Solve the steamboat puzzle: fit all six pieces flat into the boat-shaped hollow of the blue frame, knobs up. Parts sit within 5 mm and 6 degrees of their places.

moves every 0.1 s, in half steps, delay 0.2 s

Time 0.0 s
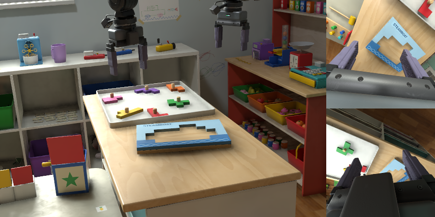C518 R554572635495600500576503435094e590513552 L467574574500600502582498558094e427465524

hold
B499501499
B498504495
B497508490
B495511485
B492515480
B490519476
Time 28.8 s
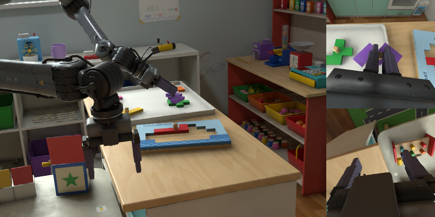C518 R464609472503600504401503486094e377550501 L503607629581559499498500400014e410530688

L530504402498538502500
L532504403500540502500
L530504404500540500500
L532504405500538500500
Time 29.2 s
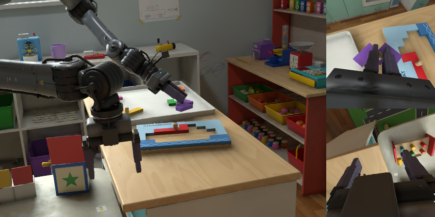C518 R464609472503600504401503486094e377550501 L510608607577559475469501405014e417534681

L530506404500538500500
L530504404500538500500
L527504410500536502500
L523504423500532502500
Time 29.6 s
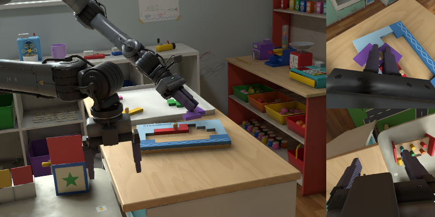C518 R464609472503600504401503486094e377550501 L517609585566559454442501418014e426538670

L520504439500526500500
L513504460500516500500
L505502477500510500500
L500502490
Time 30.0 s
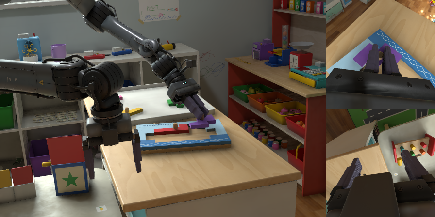C518 R464609472503600504401503486094e377550501 L522610567552559438423500436014e436539657

hold
hold
hold
L502510500
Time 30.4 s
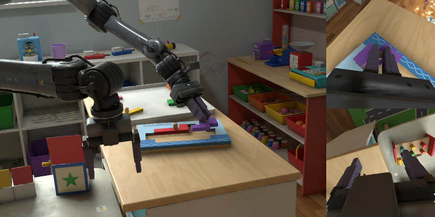C518 R464609472503600504401503486094e377550501 L524610562547559435419500441014e438539653

L502520500
L500524498
L498522498
L500516500
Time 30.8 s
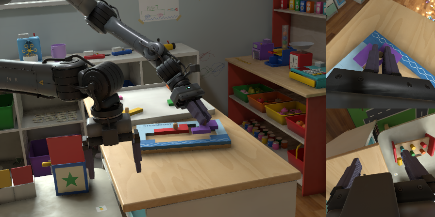C518 R464609472503600504401503486094e377550501 L524613562547559435419500441014e438540652

L500512502
L500508500
L500506500
L500506500
